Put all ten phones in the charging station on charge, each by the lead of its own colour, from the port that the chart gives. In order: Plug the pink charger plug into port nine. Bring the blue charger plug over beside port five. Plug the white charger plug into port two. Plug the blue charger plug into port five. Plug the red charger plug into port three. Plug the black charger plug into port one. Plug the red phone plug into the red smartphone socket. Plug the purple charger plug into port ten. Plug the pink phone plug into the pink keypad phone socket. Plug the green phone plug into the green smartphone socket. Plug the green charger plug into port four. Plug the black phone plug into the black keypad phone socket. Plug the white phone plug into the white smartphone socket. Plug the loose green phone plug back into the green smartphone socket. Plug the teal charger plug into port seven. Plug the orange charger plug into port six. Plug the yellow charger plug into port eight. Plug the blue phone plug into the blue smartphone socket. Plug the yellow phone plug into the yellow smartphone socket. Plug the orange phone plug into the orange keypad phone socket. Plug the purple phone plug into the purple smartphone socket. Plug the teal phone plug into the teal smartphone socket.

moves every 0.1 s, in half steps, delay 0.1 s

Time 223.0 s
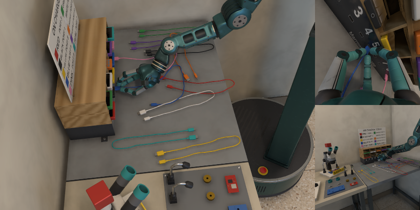C552 R450758474408539491472454584010t500488652i514508652m489506652e558702505

hold
R499500502t500501501
R504502501t500501500
Rm501499498
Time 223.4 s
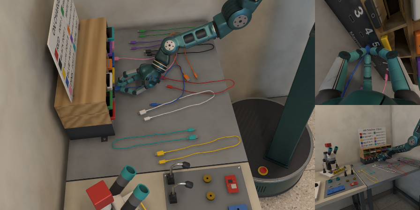C552 R451758474408539491472454584010t500488654i514508652m489506654e559703505

Rt500501498
Rt500501497m500500499
Rt500500497
Rt500499498
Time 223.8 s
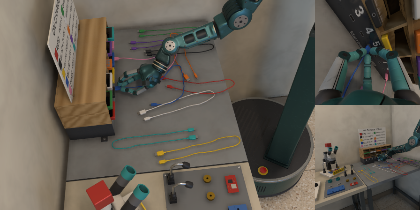C552 R451759474408539491472454584009t500489651i514508652m490506652e559703505

Rt500499501
R502502499t500499502
Rt500500502
R501502498
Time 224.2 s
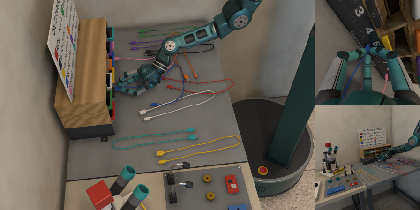C552 R451759474408539491472454584010t500488652i514508652m490506652e559703505

hold
R500500500
Rm503498500
hold
Rm502499500
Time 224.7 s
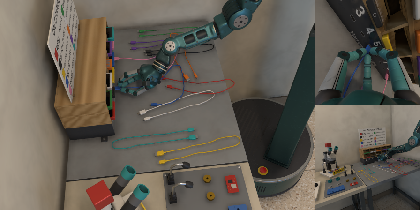C552 R451759474408539491472454584009t500488652i514508652m491505653e559703505

Rm503498499
Rm504498499
Rm505497498
Rm506497498
Rm506496497
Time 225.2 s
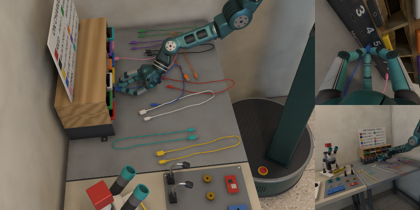C552 R451759474408539491472454584008t500488653i514508652m492504653e559703505

Rm506496496
Rt500501500
Rt500502499m506497495
Rt500503499
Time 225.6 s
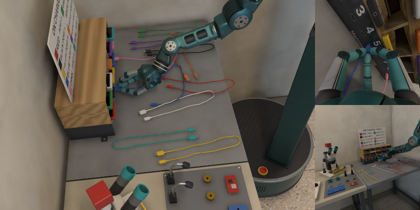C552 R451759474408539492472454584008t500487653i514508652m493504652e559703505

hold
hold
R496498501t500500499m497501503
Rm496502504
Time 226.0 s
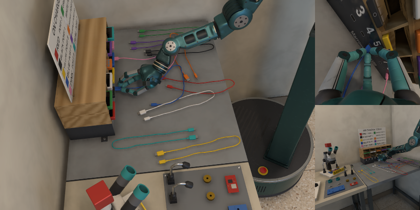C552 R451759473408539491472454584006t500488653i514508652m495503650e559703505

R493498502
R491498502m495503504
R491500502
R496502501t500500501m500500499
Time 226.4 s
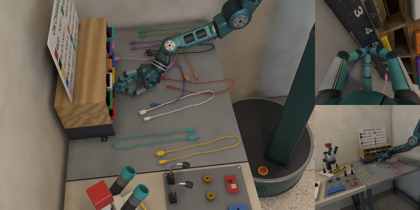C552 R450758474408539491472454584009t500488652i514508652m490506655e558702505

R498500499m503498497
hold
hold
hold
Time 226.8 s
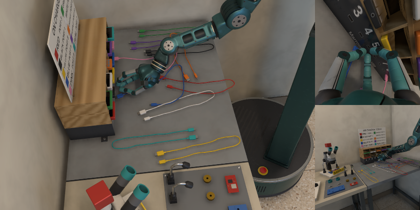C552 R450759474408539491472454584008t500488653i514508652m493504653e557702505

hold
hold
hold
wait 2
R514488502t500497500i499500500m494503500
